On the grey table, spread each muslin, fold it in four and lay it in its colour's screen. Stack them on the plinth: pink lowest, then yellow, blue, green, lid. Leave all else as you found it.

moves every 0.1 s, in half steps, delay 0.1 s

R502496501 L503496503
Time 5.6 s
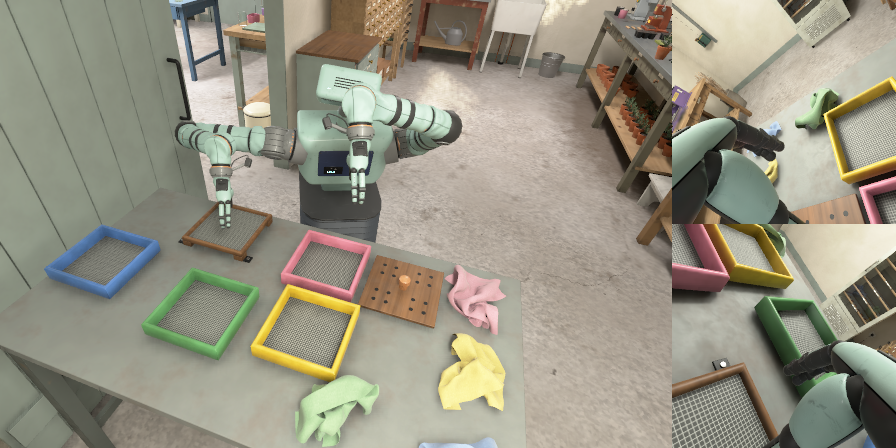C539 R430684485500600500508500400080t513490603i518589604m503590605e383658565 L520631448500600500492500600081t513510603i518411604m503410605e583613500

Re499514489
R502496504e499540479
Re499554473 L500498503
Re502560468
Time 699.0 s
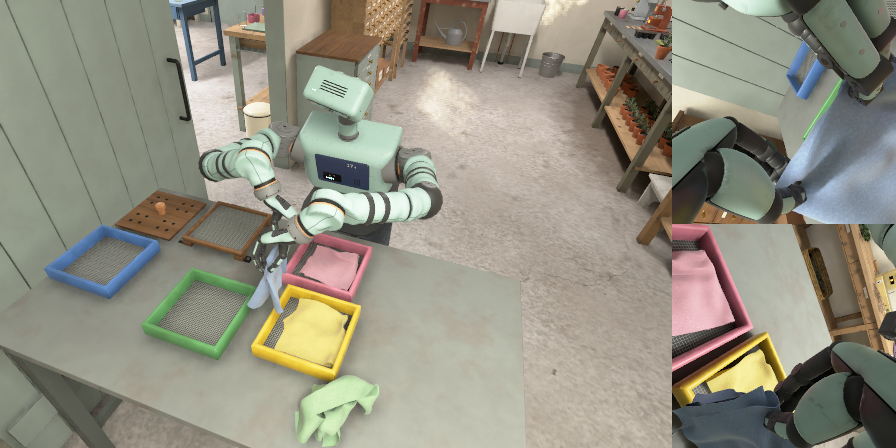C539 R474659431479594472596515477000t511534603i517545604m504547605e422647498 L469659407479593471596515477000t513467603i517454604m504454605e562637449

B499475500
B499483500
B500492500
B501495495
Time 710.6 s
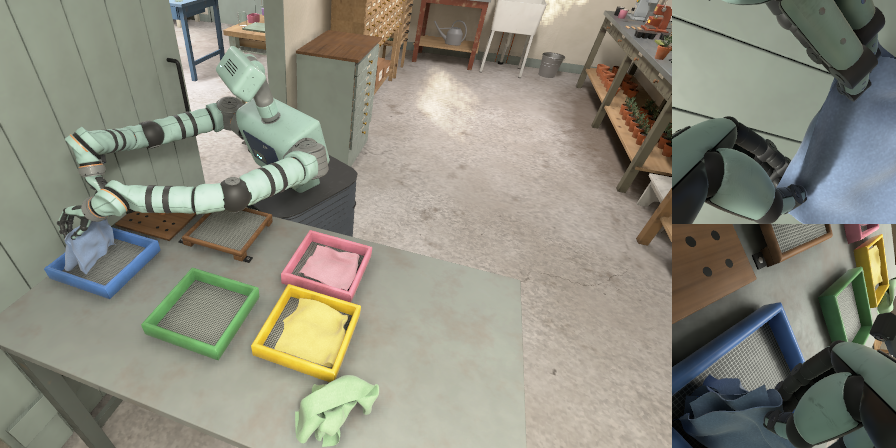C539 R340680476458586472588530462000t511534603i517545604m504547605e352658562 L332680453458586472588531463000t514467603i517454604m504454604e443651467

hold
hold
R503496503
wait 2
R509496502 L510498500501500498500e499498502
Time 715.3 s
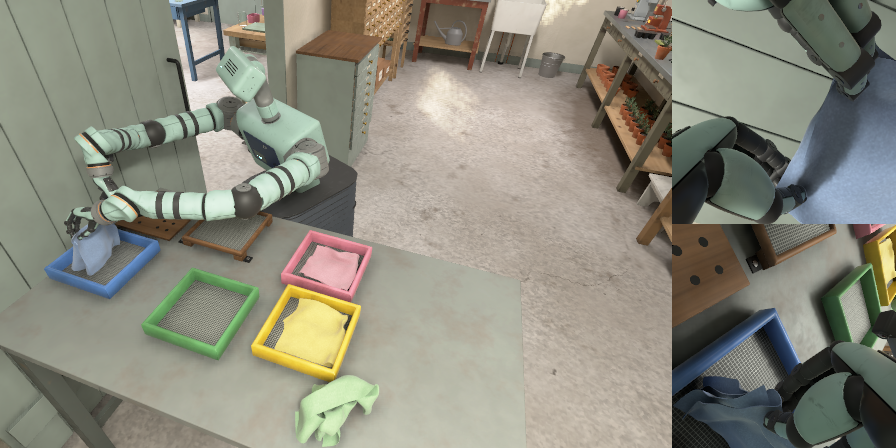C539 R345678475451584477584539462000t511534603i517545604m504547605e355656559 L337678452450584477584539462000t514467603i517454604m504454604e451652461

R476476517501502514500 L478478518501502514500
R476484517501502511500 L476484517500502513500
R475492515502502510500 L473492517501502511500
R472498516502502510500 L473500517501500508500
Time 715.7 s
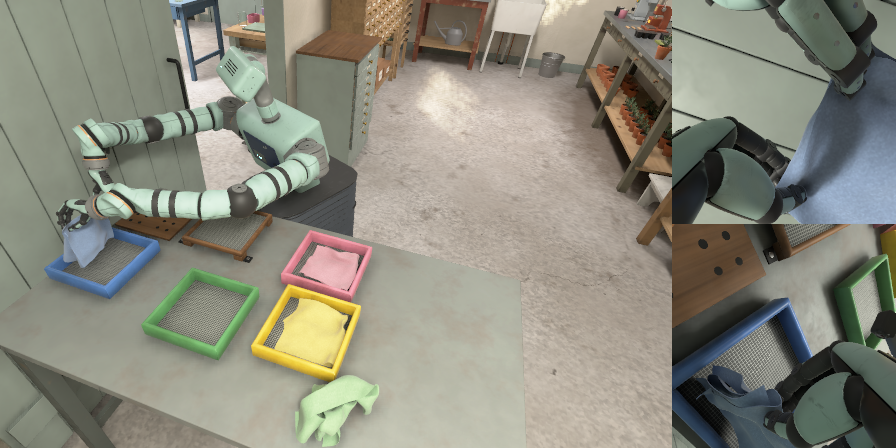C539 R339674478443579479579547461000t511534603i517545604m504547605e353653561 L331674455442579479579547461000t513467603i517454604m504454604e447654463

R469500516500502510500 L472502516501500508500
R472498516500500510500 L473498514500502510500
R480498512502500507500 L481498513501502508500
R487498510501502506500 L490498510501500506500
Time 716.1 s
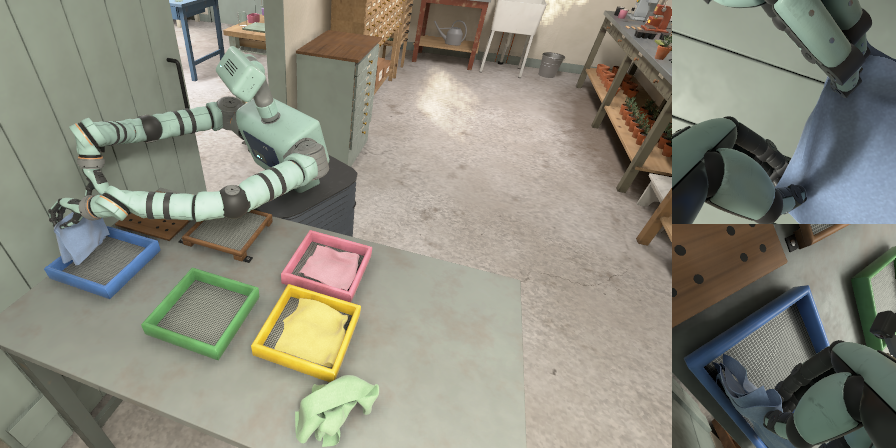C539 R332675481438575480576553461000t511534603i517545604m504547605e351653563 L324675458437575481575552460000t513467603i517454604m504454604e441658468

R495498506 L497498507
hold
R503496503
hold
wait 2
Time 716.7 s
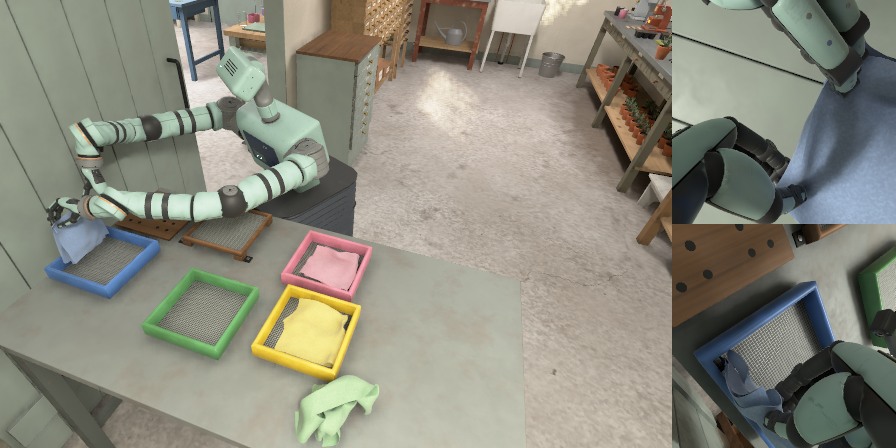C539 R331675481436574481575554461000t511534603i517545604m504547605e351653564 L322675458436574481575554460000t513467603i517454604m504454604e439659470

hold
hold
L506494502
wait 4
R503500503 L506500502
R503506503500500497500 L506506502
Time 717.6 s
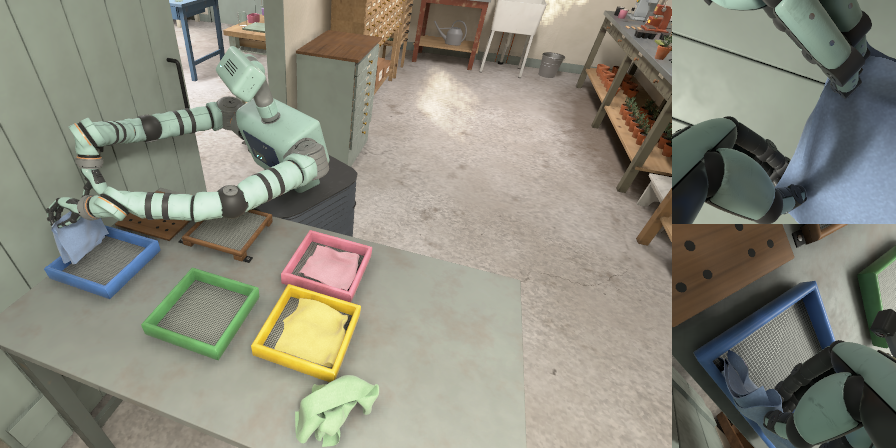C539 R331675481436574481575554461000t511534603i517545604m504547605e351653564 L323675458436574481575554460000t513467603i517454604m504454604e439659470

R503510500500498497500 L504510501498498499500
R503512500498498499500 L504512501
R506512499498500496500 L506512499500498497500
R507512498498500496500 L508510499498498496500
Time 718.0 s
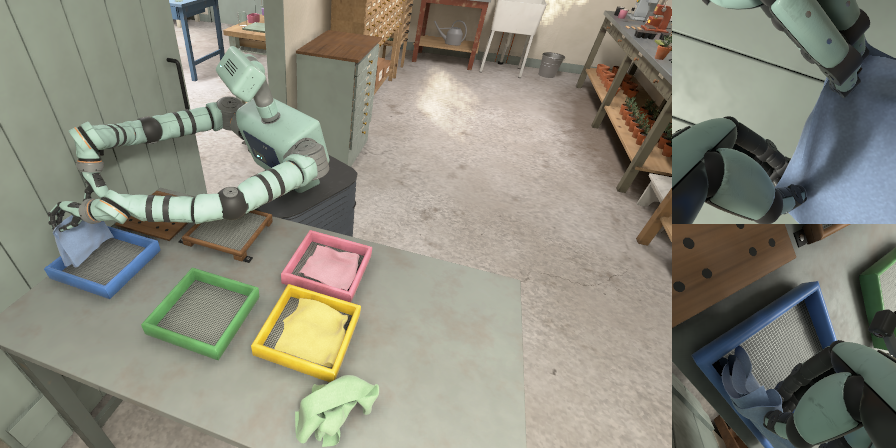C539 R331678481438576480576552461000t511534603i517545604m504547605e351656564 L323678457437575479576552461000t514467603i517454604m504454604e439660470

R514508496499498494500 L517506498498500493500
R522504495499498492500 L525504495499500492500
R526502493499498492500e506498492 L528502494499498492500e513488487
R526502493499498492500 L528502494499498492500e513486487
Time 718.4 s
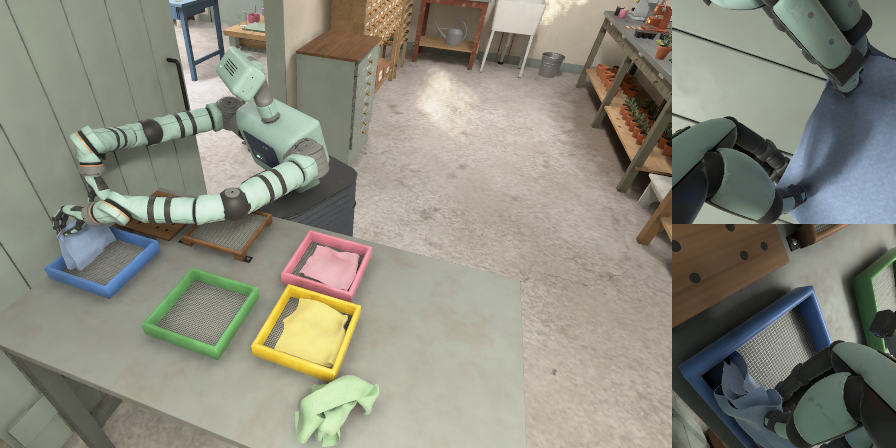C539 R334681479442579479579548461000t511534603i517545604m504547605e351657563 L326681456441578478578548461000t513467603i517454604m504454604e441660468

R526500493498500490500 L529502493499498492500
R530502491498500490500 L530502491498498490500
R530504491499498492500 L533502491498498490500
R530504491499498492500 L533502491499500492500
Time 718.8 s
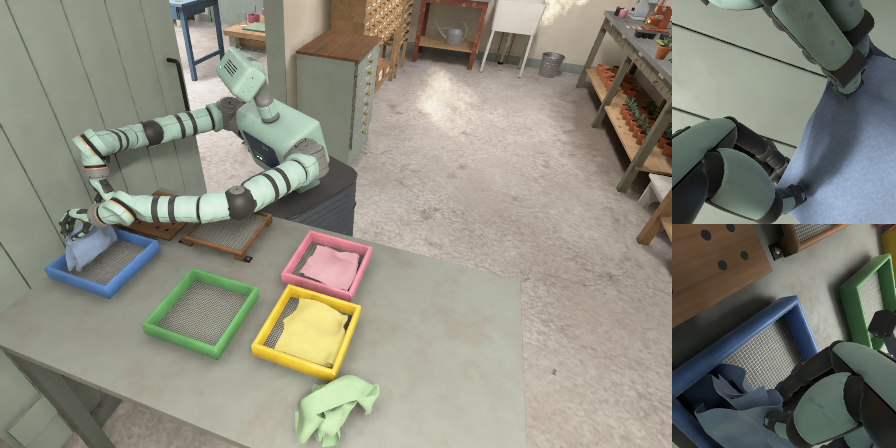C539 R341682476448582477583541462000t511534603i517545604m504547605e352657561 L333682453448582476582542462000t513467603i517454604m504454604e447655463

R533502491498498490500 L532504492500500490500
R530502491499498492500 L530504491500498490500
R522502495499498494500 L525500495498498493500
R517500498498500496500 L517500498498500496500
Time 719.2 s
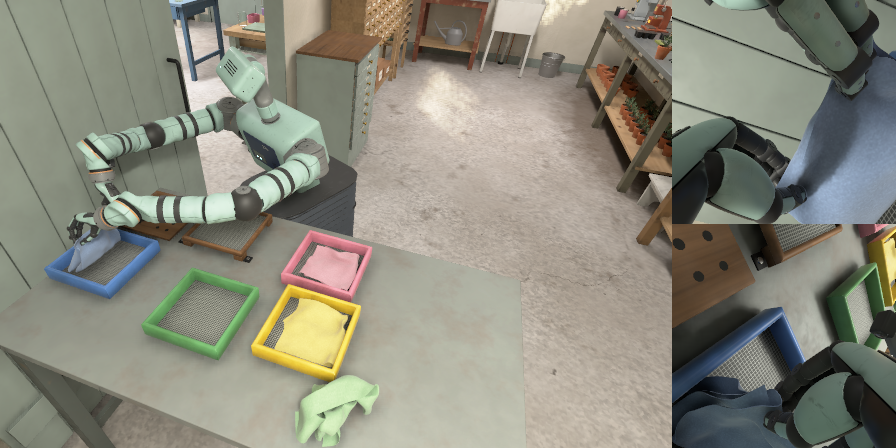C539 R346683474453585476585536462000t511534603i517545604m504547605e354658560 L338683451453585476585537462000t513467603i517454604m504454604e451653461

R510498500 L510498500500500497500
hold
hold
hold
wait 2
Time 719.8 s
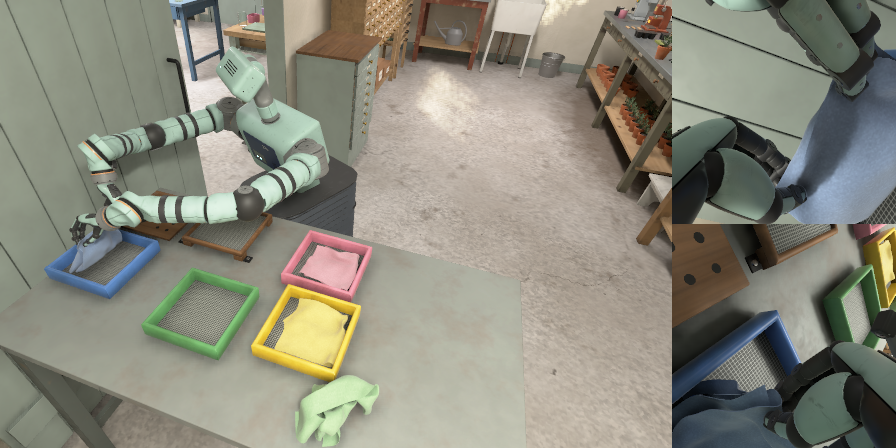C539 R348684473454586476586535462000t511534603i517545604m504547605e354659559 L340684450454585475586535462000t513467603i517454604m504454604e452653460

L500498503
hold
hold
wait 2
R507502501500498497500 L507502501501500498500
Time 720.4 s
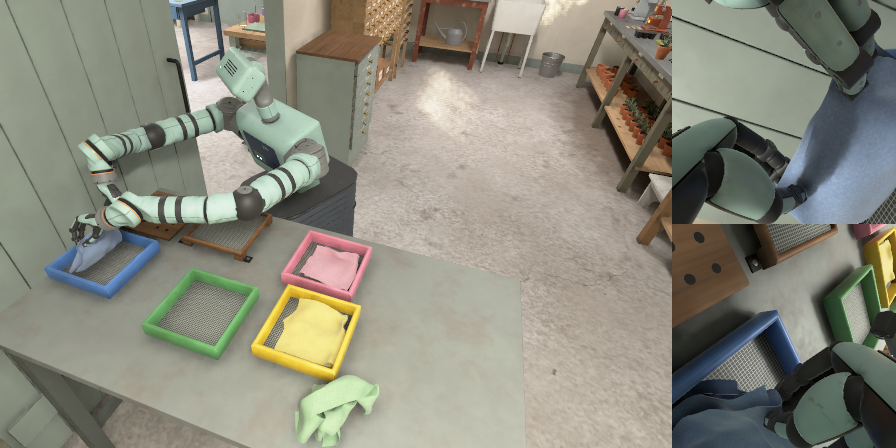C539 R348684473454586476586535462000t511534603i517545604m504547605e354659559 L340684450454585475586535462000t513467603i517454604m504454604e452653460

R513510497501498496500 L513508497501500496500
R517516495501500496500 L518516494499500494500
R521520494501500493500 L521520494501500493500
R523522493501500493500 L523522493501498493500
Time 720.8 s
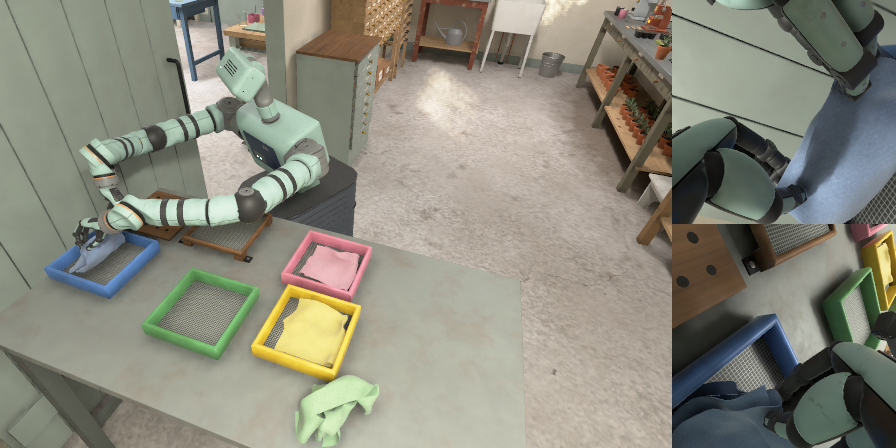C539 R350687472457587476587532463000t511534603i517545604m504547605e355660558 L342687449457587476587533462000t513467603i517454604m504454604e453654459

R522524492501500493500 L523522493501498493500
R521524494501498493500 L521522494502500491500
R519526495501498493500 L519524492502500491500
R517526495502500494500 L518526494502500494500
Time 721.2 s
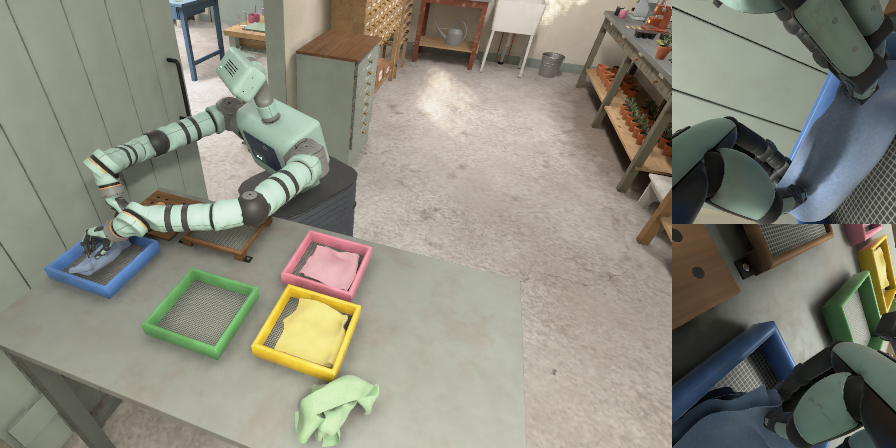C539 R356694469463590476589527464000t511534603i517545604m504547605e358664556 L347694446463590477589527463000t513467603i517454604m504454604e456656458

R515528494502500494500 L517528495502500494500
R518528494501500493500 L518528494501500493500e496512502
R517526495501500493500 L517526495501498493500
R514520499500498490500 L513520497500498490500
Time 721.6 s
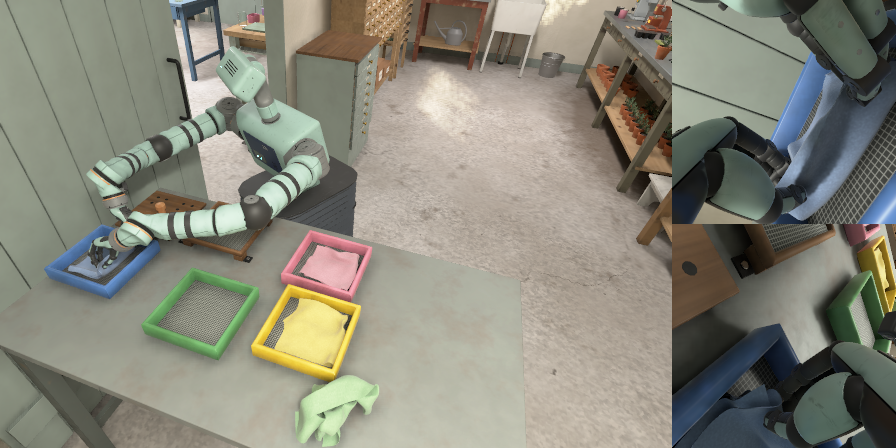C539 R359701467468592478591523464000t511534603i517545604m504547605e360667554 L351701444467592478590523464000t513467603i517454605m504454604e457658457

R510514500497498487500 L511516499499498486500
R507508501497498487500 L507508501497498487500
R506504502498498490500 L504500501495498491500
hold
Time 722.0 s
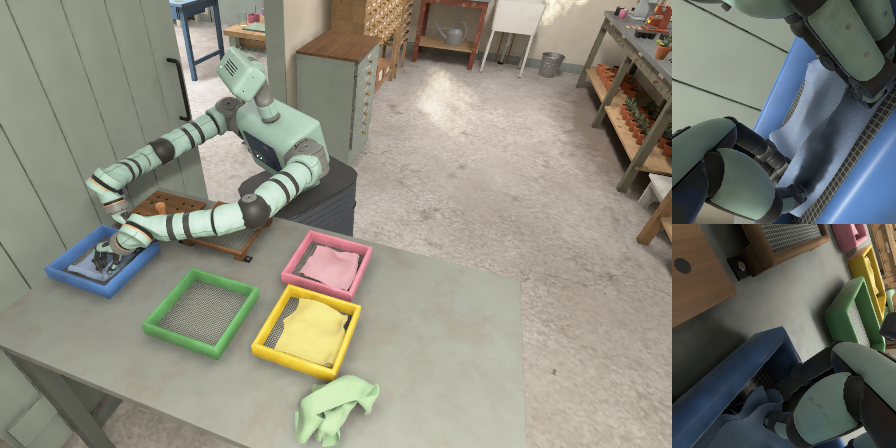C539 R361704467476594476593515465000t511534603i517545604m504547605e361669553 L352704444475594476592516465000t513466603i517454605m504454604e456657458

R502496504498500499500
L502496504
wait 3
R499496504
hold
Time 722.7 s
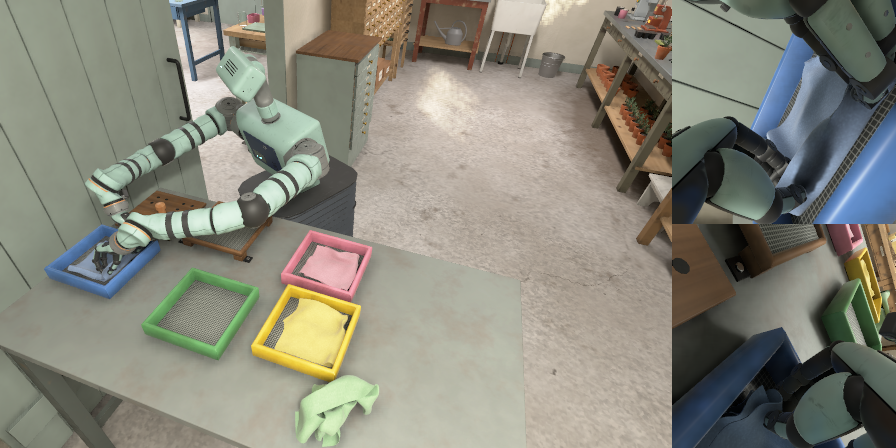C539 R361704466477594476593513465000t511534603i517545604m504547605e361670553 L352704443476594475593514465000t513466603i517454605m504454604e455657458

hold
hold
R502498504498500496500t502508497i500495498m500497498 L503496503499500494500t500492497i500506498m500502499
R502498504495500491500t502500500i500501500m500502500 L503496503499500489500t500500499i500499500m500497500
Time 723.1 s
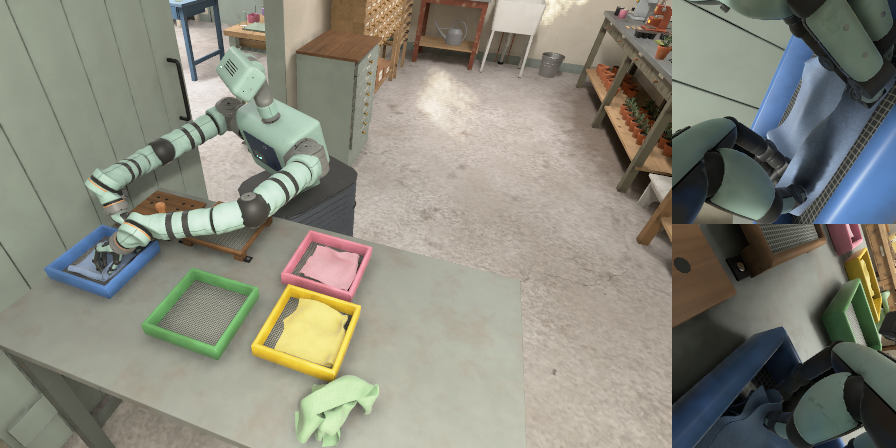C539 R361704466478594475593513466000t511534603i517545604m504547605e361670553 L353704443477594475593513465000t513466603i517454605m504454604e455657458

R501498506496500492500t501492501i500509501m500508500 L502496504498498490500t499508501i500492501m500491501
Rt501489502i500511501m500509501 Lt499511502i500489501m500490501
Rt501488502i500510501m499508501 Lt499511502
Rt500493500i500505500 Li500495500
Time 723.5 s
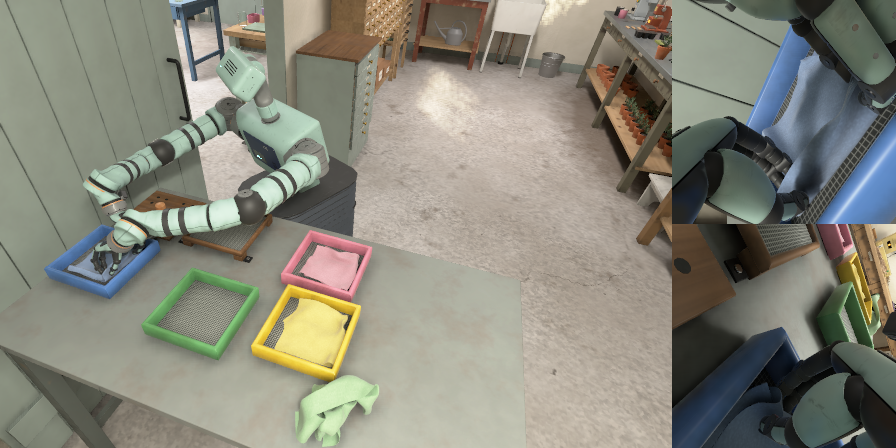C539 R361704467482595474593508465017t512525605i518555605m504555605e361671554 L353704443482595474594508466018t512475605i518445606m504445605e453655459

Rt500497500m500502500
hold
hold
Rm500502500
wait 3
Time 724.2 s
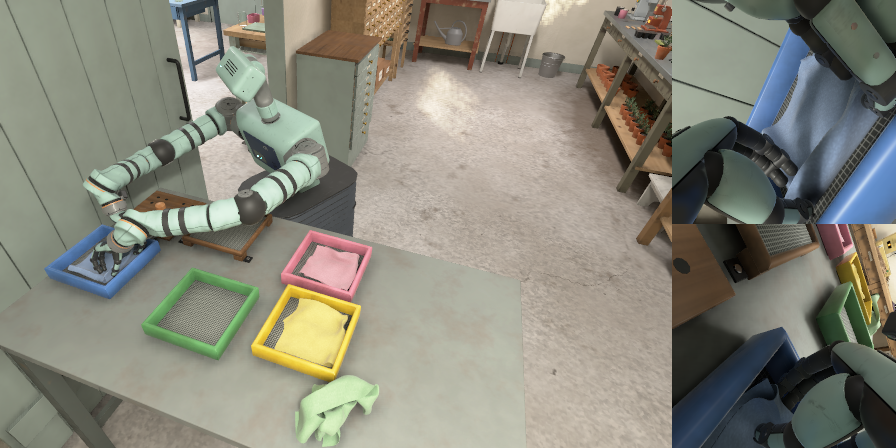C539 R361704467482595474593508465022t512522605i518557605m504557605e361671554 L353704443482595474594508466022t512478605i518443605m504443606e453655459

R505492504 L503492503
R506486502 L506488502
R509482502 L507482503
R510480503 L509480502
R509478505m500499500 L509478502499500502500
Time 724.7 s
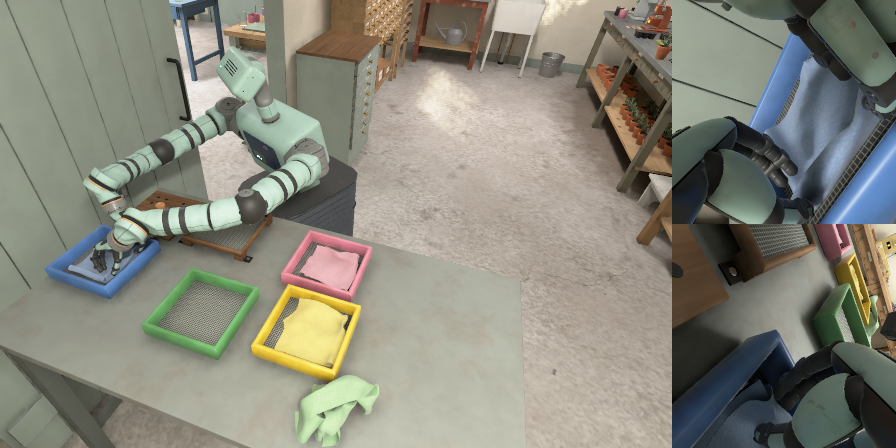C539 R362702466482595474593508465023t512522605i518557605m503558605e361670554 L354702443482595474594508466022t512478605i518443605m504443606e455654458

R509476505502498501500 L509476505
R509470505 L511470506
R509462508 L509462508
R510458510 L510458510
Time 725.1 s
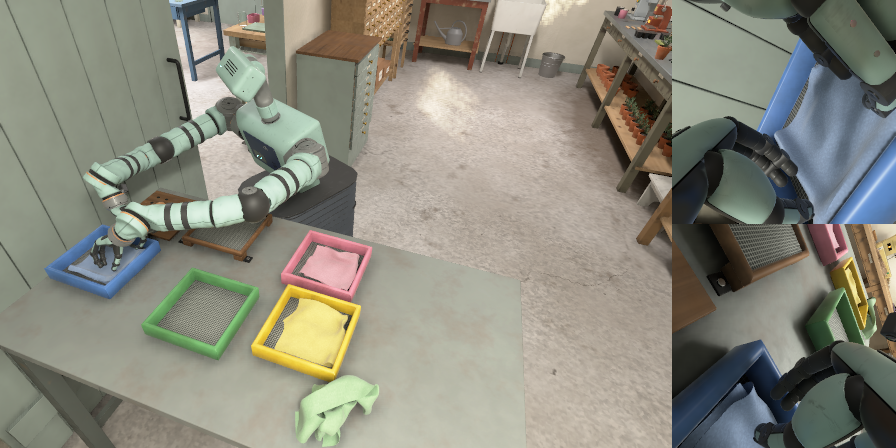C539 R364696467481595474594509466022t512522605i518557605m503557605e360667553 L355696444482595473594509466022t512478605i518443605m504443606e457650457

R510458510 L511458509
R508466509 L508466506e500484503
R505478507 L505476507
R502488504 L503488505
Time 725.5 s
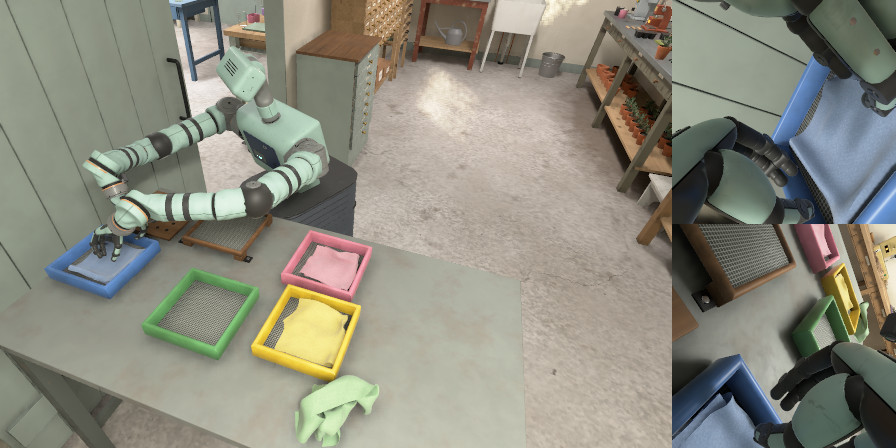C539 R365689468481595474594509466022t512522605i518557605m503557605e360664554 L357689445481595473594509466022t512478605i518443605m504443606e459647457

hold
R502496504
hold
R502494504498502499500t500497500i500503500m500503500 L503494503t500502500i500498500m500498500
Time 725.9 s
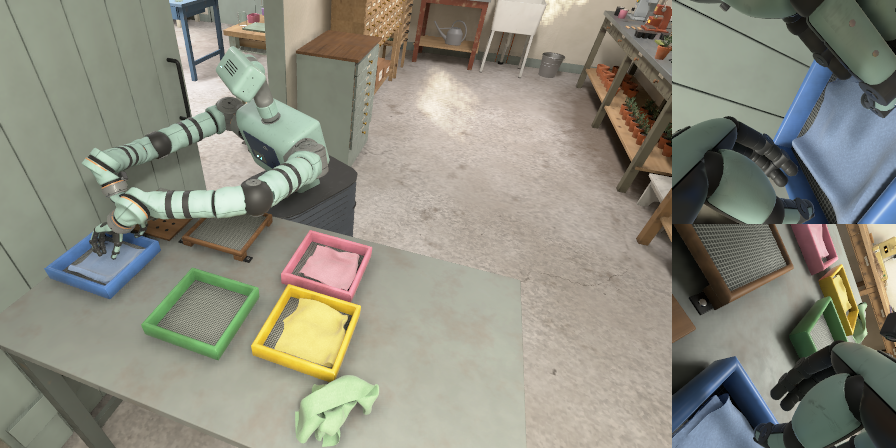C539 R365688468481595474594509466022t512522605i518557605m503557605e360664554 L357688445482595474594509466022t512478605i518443605m504443606e459646457

R501488506500508497500t500494500i500506500m500506500 L506488502503498500500t500506500i500494500m500494500
R500480510501518496500t500495500 L512480502506494499500
R496472515500526490500 L517470501508490499500
R495466516500532487500 L520464501508486499500
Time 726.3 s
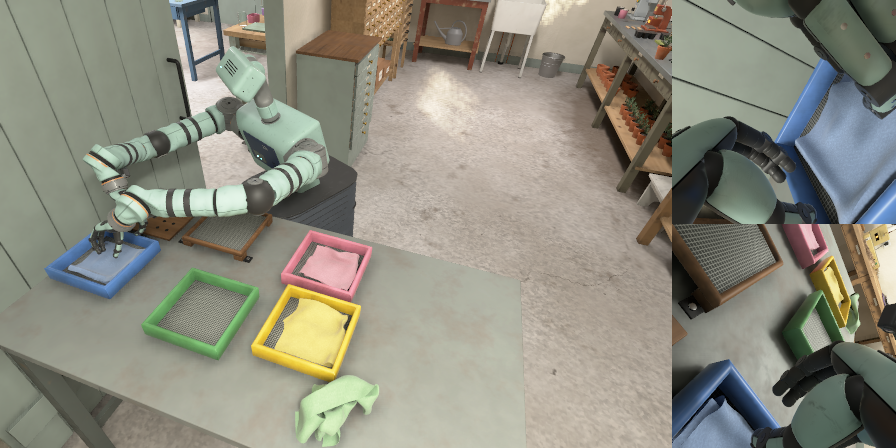C539 R365685469482596477589505455033t512517605i518562605m503562605e357663557 L359685445483596477595510470033t512483605i518438605m504438606e461644457

R495464516502536488500 L521462499508486499500
R495464516502534488500 L521464499511486499500
R496472515502526488500 L516470500508488499500
R497480510502518491500 L510478500506492499500
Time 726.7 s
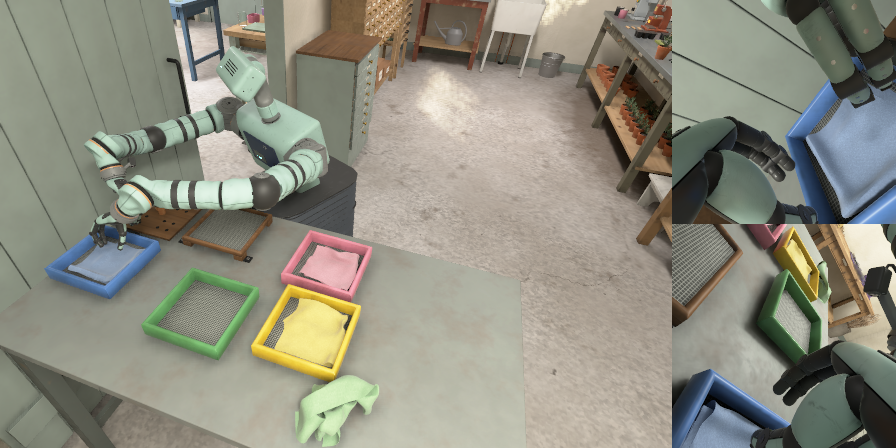C539 R364678472486597482576499434033t512517605i518563605m503562605e352662561 L363678444486597482598511481034t512484605i518437605m504437606e464639456

R498488506501510496500 L507488501
hold
hold
hold
hold
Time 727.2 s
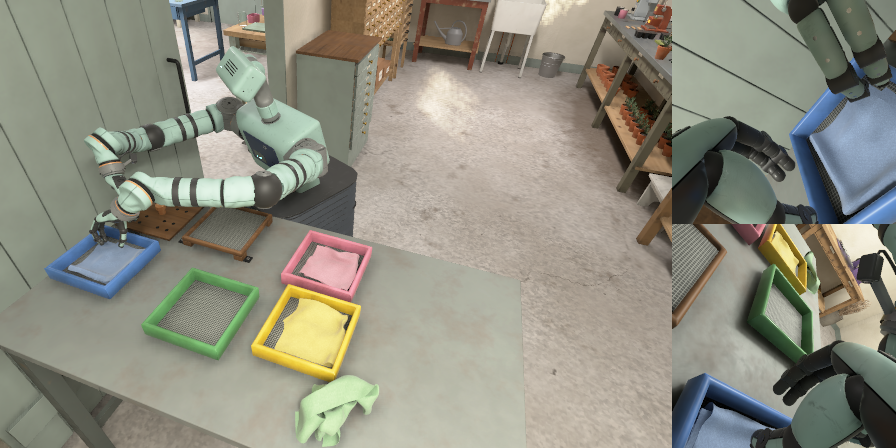C539 R363677473487598483572498431033t512517605i518563605m503562605e352661562 L364677444486598483598511483034t512484605i518437605m504437606e465638456

hold
B499505508
B496514522
B493523536
B490531549
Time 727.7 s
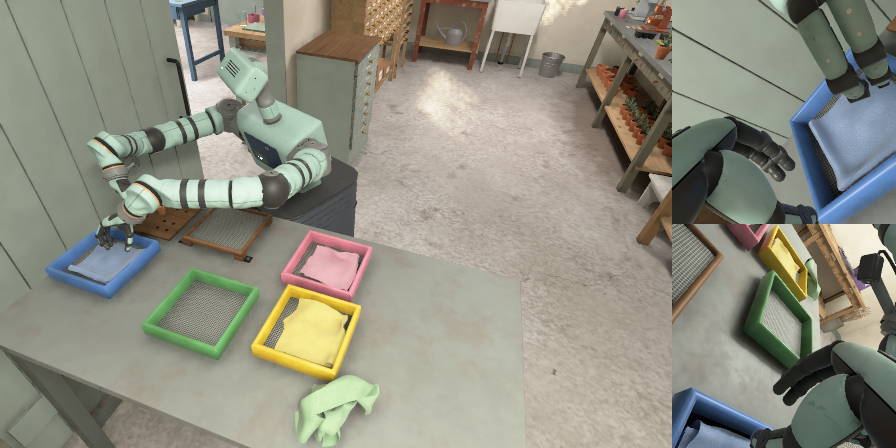C539 R375677464489598482577497436033t512517605i518563605m503562605e359661551 L377677435488598482599510489034t512484605i518437605m504437606e479638453

B488538559
R506496502 B486543567
B485544570
B485544570
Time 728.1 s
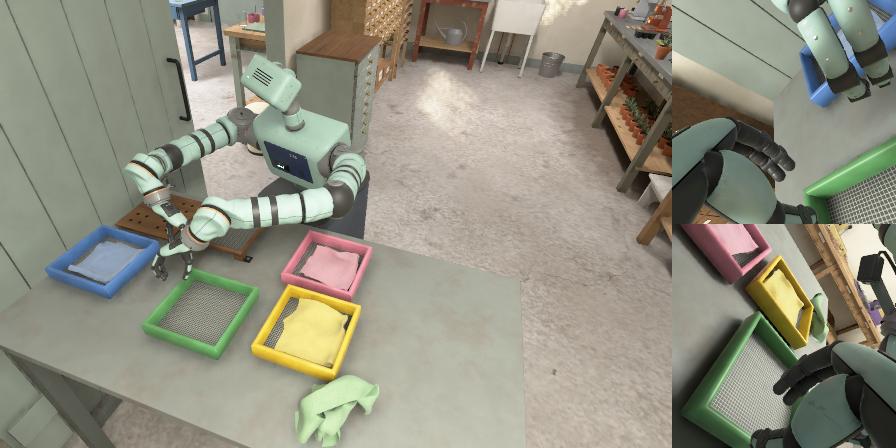C539 R413677441491598480586498450033t512517605i518563605m503562605e377661529 L420677413491598480599511506034t512484605i518437605m504437606e510638448

B487542566
B488537559
B490530548
B493522535
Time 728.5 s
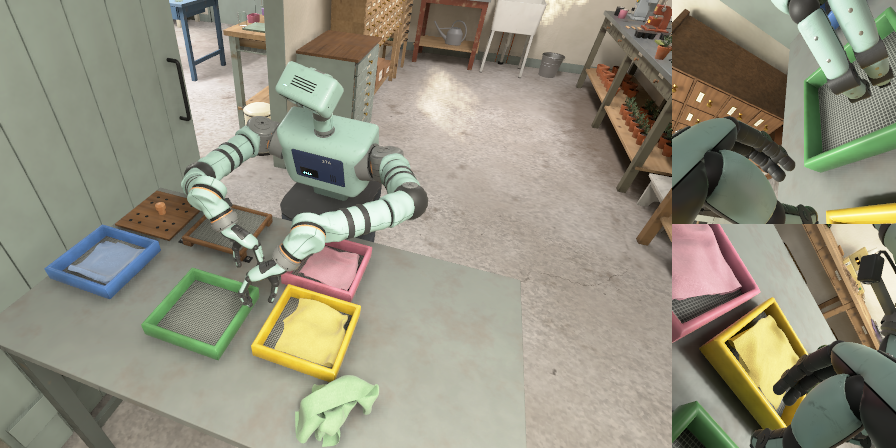C539 R463677423495598479595498469033t512517605i518563605m503563605e414661499 L476677397494598479596511526034t512484605i518437605m504437606e561638451

R491496505498500499500 B497513520
B499506506
B500508500
B501516499
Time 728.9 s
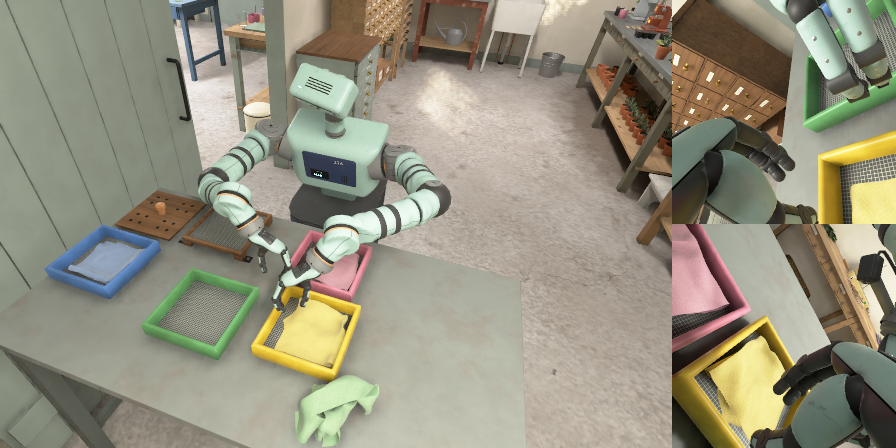C539 R471677421497598478596497472033t512517605i518563605m503563605e421661495 L485677395496598478595510529034t512484605i518437605m504437606e570639452

B502526499
B502536500
B502544500
B502551500
